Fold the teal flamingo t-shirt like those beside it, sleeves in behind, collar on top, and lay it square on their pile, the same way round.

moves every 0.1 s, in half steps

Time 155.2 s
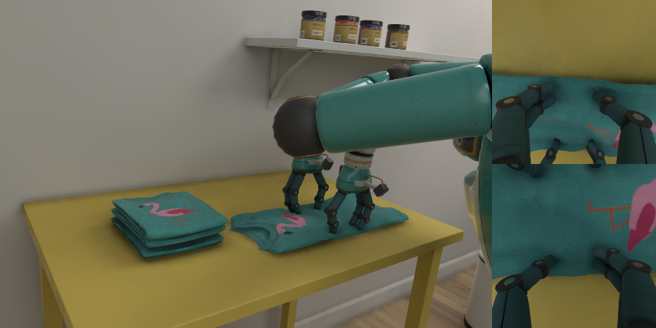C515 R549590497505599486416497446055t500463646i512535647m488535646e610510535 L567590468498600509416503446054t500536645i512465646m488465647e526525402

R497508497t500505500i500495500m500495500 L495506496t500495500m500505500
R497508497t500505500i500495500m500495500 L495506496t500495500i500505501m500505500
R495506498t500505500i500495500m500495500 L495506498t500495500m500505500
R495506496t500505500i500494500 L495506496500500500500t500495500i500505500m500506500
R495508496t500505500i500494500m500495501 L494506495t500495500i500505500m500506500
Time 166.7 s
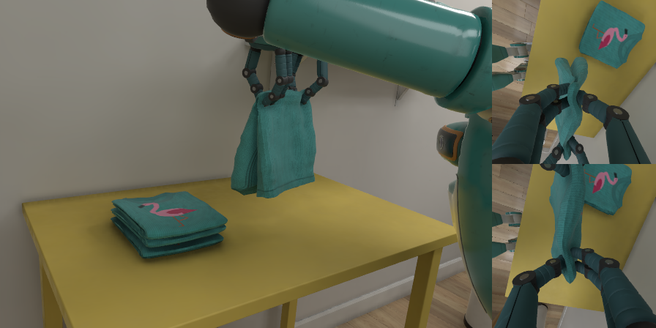C515 R533519475481598496420487558002t500484645i512502647m488504646e607468517 L513519447499599511419493559002t500510646i512489646m488492647e502484372

B507533483
Lt500473484 B507534482
B507535481
B508537481
L500500500 B508538481
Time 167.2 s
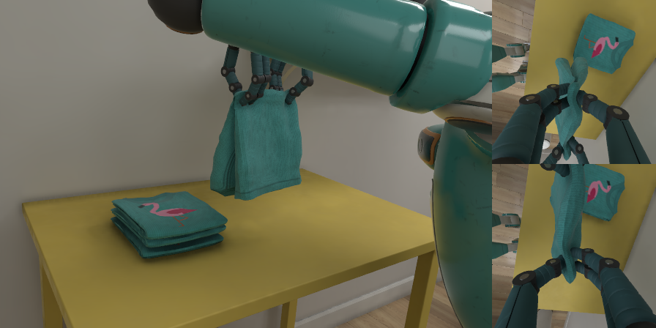C515 R524518468481598498424487563002t500484645i512502647m488504646e601468505 L502519442500599512424492564002t500510646i512489646m488492647e486484368

B508539480
B508539480
B509540479
B509540480
B509540479
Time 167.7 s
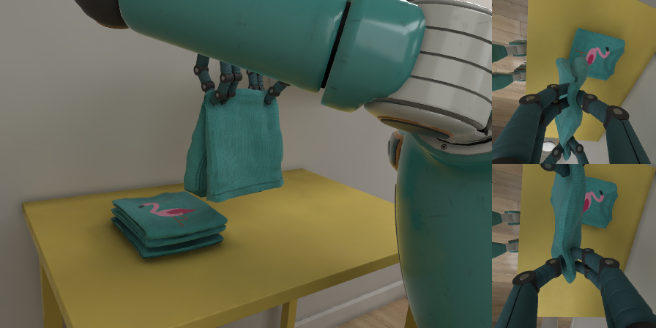C515 R513519462481598499429487569002t500484645i512502647m488504646e592468493 L489519438501599512429493570002t500510646i512489646m488492647e468484364

B508540479
B508539480
B508538481
B508538481
B508537481
